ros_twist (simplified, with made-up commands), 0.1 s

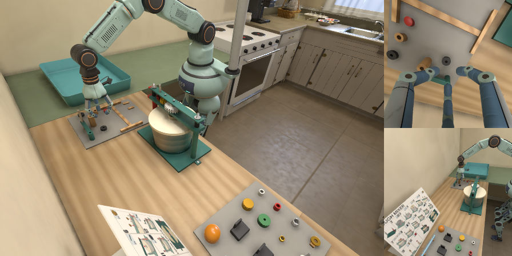R 623 29 118, 0 0 -100, 14 99 0, 39, tips 0 -27 146, 23 13 146, -24 14 147. Base. Camera 828 817 661, -55 -53 -64, -74 67 7

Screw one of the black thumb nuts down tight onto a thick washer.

twist: {linear: {x: 0.010, y: -0.004, z: -0.108}, angular: {x: 0.00, y: 0.00, z: 0.00}}
gripper: {position: 0.039}
thumb: {thumb_x: 0.000, thumb_y: 0.000, thumb_z: 0.000}
index: {index_x: 0.000, index_y: 0.000, index_z: 0.000}
middle: {middle_x: 0.000, middle_y: 0.000, middle_z: 0.000}
cmd_vel: {linear: {x: 0.000, y: 0.000}, angular: {z: 0.00}}
